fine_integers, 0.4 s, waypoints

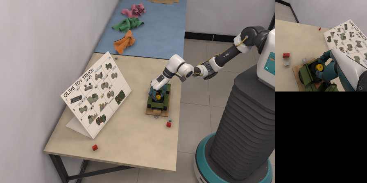R 498 -354 891, 0 0 -100, 98 -18 0, 27, tips 15 26 124, 24 68 125, 7 68 125, -10 40 66, -21 39 59. Base. Camera 1146 373 1877, -41 -59 -70, -82 58 -1
49751,-35428,89052,-24139,-20093,0,2738,1455,2566,12445,2373,6798,12516,654,6811,12513,-985,3965,6565,-2117,3921,5936,0,0,0

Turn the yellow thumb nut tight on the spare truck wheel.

49676,-35575,88945,-24296,-19868,-10,1866,1464,2856,12450,2373,6398,12516,654,6199,12518,-986,3965,6569,-2160,3930,5893,16,4,-5
